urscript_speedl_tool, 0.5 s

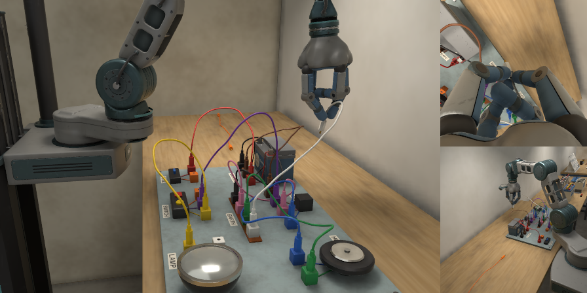R 231 194 814, 11 99 -5, 41 -9 -91, 0, tips 0 -20 158, 9 0 157, 0 -23 109, -10 0 157. Base. Camera 1247, 0 32 95, 100 -1 0

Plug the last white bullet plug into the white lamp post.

speedl(in_tool([-0.238, 0.042, -0.045, 0.09, -0.02, -1.53]), a=5)
rq_move(255)
set_thumb([0.000, 0.000, 0.000])
set_index([0.000, 0.000, 0.000])
set_middle([0.000, 0.000, 0.000])
set_ring([0.000, 0.000, 0.000])
set_base([0.000, 0.000, 0.000])
